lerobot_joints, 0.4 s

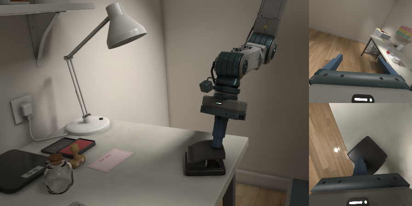R joints 11 13 83 8 -76 15, 593 -362 68, 32 -9 -94, -28 -96 0, 0. L joints 8 9 95 37 -34 -10, 692 251 251, 92 -27 -29, -19 -94 30, 110. Torso joints 892. Camera 1301 -146 422, -83 -47 -30, -47 88 -8
{"right_j1.pos": 11.4, "right_j2.pos": 12.8, "right_j3.pos": 82.8, "right_j4.pos": 7.8, "right_j5.pos": -75.9, "right_j6.pos": 15.1, "right_grip.pos": 0, "left_j1.pos": 8.4, "left_j2.pos": 9.4, "left_j3.pos": 95.4, "left_j4.pos": 36.9, "left_j5.pos": -34.4, "left_j6.pos": -9.6, "left_grip.pos": 100, "t1.pos": 892.1}

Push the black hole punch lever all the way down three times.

{"right_j1.pos": 12.0, "right_j2.pos": 14.3, "right_j3.pos": 87.1, "right_j4.pos": 9.2, "right_j5.pos": -80.9, "right_j6.pos": 15.5, "right_grip.pos": 0, "left_j1.pos": 8.5, "left_j2.pos": 9.4, "left_j3.pos": 95.5, "left_j4.pos": 36.8, "left_j5.pos": -34.5, "left_j6.pos": -9.5, "left_grip.pos": 100, "t1.pos": 891.0}
